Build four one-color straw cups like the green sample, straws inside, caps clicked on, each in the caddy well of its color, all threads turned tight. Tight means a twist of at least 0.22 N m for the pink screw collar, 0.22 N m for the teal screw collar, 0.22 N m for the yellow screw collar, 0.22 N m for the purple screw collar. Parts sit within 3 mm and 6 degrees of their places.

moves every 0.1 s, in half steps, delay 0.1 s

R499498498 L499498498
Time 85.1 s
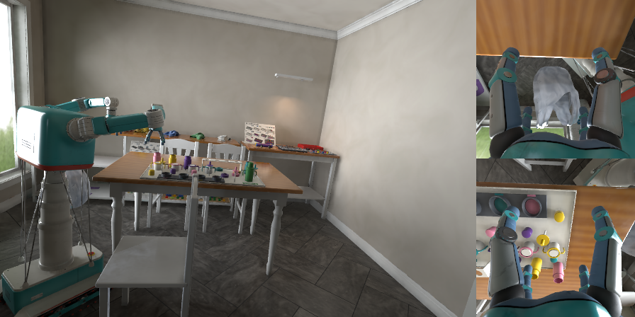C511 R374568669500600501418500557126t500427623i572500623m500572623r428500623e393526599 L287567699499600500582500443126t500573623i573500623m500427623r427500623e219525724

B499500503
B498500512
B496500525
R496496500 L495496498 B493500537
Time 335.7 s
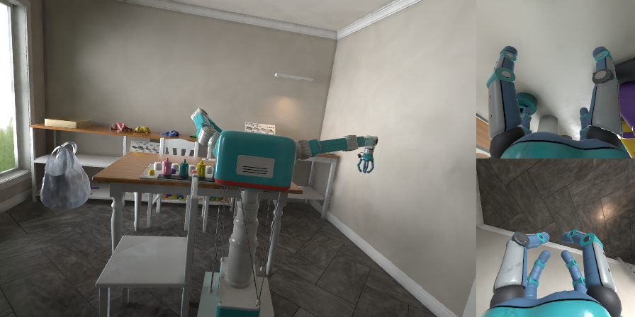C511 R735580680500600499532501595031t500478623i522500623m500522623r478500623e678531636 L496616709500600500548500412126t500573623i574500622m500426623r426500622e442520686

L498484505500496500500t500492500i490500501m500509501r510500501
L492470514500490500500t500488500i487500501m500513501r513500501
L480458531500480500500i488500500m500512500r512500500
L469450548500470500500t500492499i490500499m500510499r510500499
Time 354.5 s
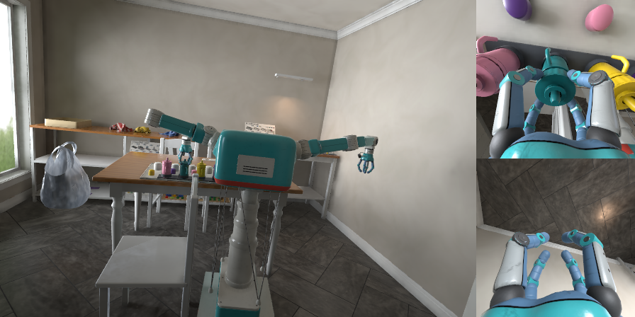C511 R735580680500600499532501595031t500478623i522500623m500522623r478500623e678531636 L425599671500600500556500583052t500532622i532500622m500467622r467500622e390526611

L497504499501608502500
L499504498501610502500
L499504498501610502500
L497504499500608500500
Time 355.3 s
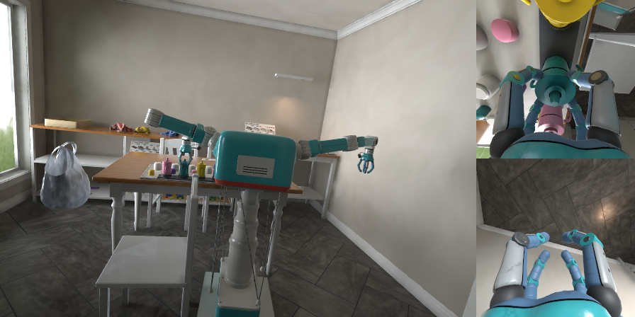C511 R735580680500600500532501595031t500478623i522500623m500522623r478500623e678531636 L425599671500600500573500432052t500532622i532500622m500467622r467500622e390526611

L497504499500610500500
L497504499500606500500
L500504500500600500500e496508501
L500504500500584500500
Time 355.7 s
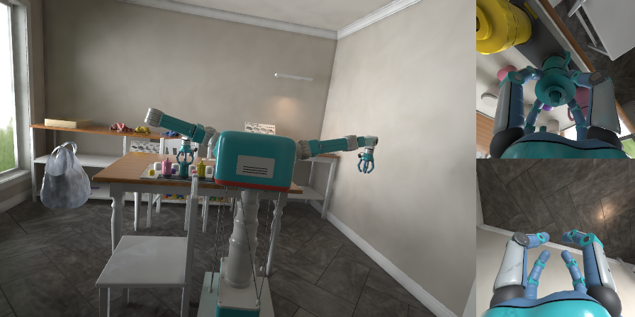C511 R735580680500600500532501595031t500478623i522500623m500522623r478500623e678531636 L425599671500600500504500400052t500532622i532500622m500467622r467500622e390526611

L498504501502564499500
L500504500500536500500
hold
hold
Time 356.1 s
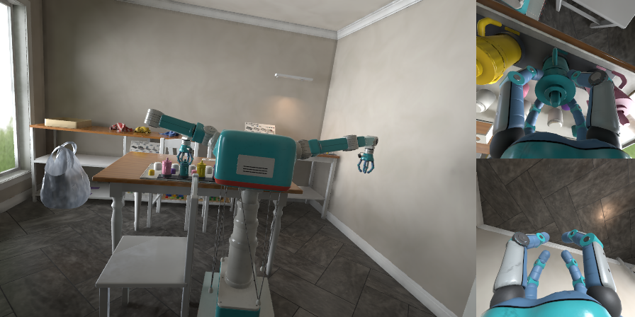C511 R735580680500600500532501595031t500478623i522500623m500522623r478500623e678531636 L425599671500600500474500404052t500532622i532500622m500467622r467500622e390526611

Lt500475489i465500482m501535484r535500483
Lt500491498i486500497m500513497r513500497
Lt500501500i500500501m500499500r499500500
Lt500502500i502500500m500498500r498500500
L497504499t500503500i502500500m500497500r497500500
Lt500503500i503500500m500497500r497500500
Lt500507500i507500500m500493500r493500500
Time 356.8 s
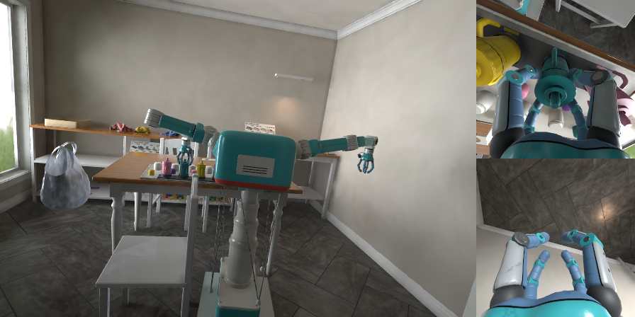C511 R735580680500600499532501595031t500478623i522500623m500522623r478500623e678531636 L425600671500600500473500404059t500536622i536500623m500463623r464500623e390526611

Li508500500m500495500r494500500
Li506500500
Li502500500
L502496499502496499500t500501501
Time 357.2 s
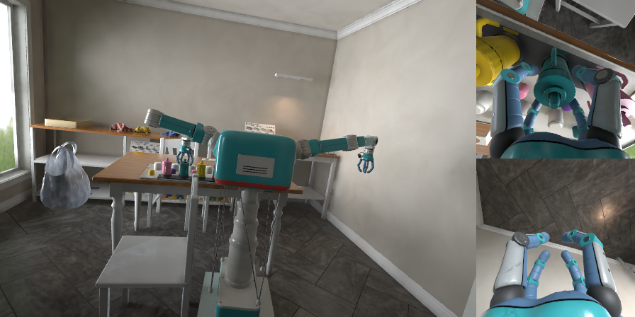C511 R735580680500600500532501595031t500478623i522500623m500522623r478500623e678531636 L425600671500600500474500404069t500541622i542500623m500459623r458500623e390526611

L502496499502472499500
L500498500500444500500
L499498498500420500500
L499498498500404500500
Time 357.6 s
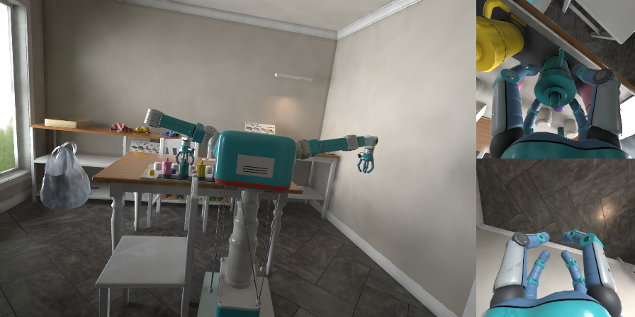C511 R735580680500600500532501595031t500478623i522500623m500522623r478500623e678531636 L425600671500600500503500400070t500542623i542500623m500458623r458500623e390526611

L500498500499396498500
L500498500499394498500
L500496500500394500500
L499496498500396500500e499506498
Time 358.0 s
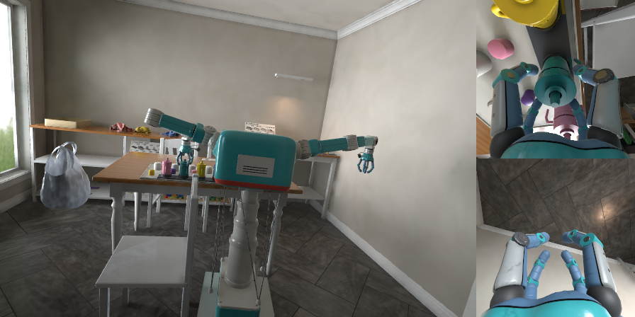C511 R735580680500600499532501595031t500478623i522500623m500522623r478500623e679531636 L425600671500600500573500431070t500542623i542500623m500458623r458500623e390526611

L499498498499396498500
L500498500501394497500
L500498500500394500500
L502496499500394500500
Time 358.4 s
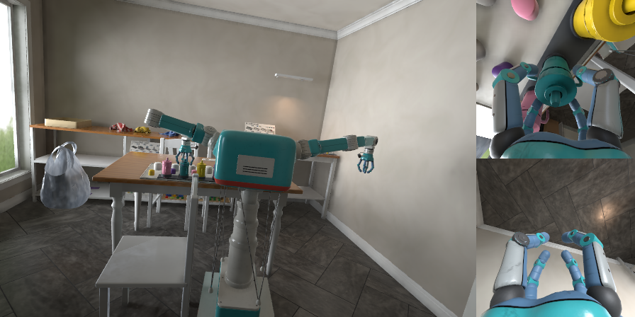C511 R735580680500600500532501595031t500478623i522500623m500522623r478500623e678531636 L425600671500600500599500514070t500542623i542500623m500458623r458500623e390526611

L501496497500396500500
L499498498500396500500
L499498498499394498500e499506498
L500498500499394498500
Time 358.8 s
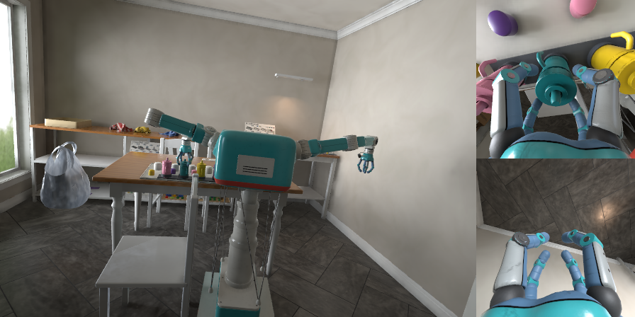C511 R735580680500600500532501595031t500478623i522500623m500522623r478500623e678531636 L425600671500600500567500574070t500542623i542500623m500458623r458500623e390525611

L500496500500394500500
L499498498500394500500
L500498500500396500500
L500496500500396500500
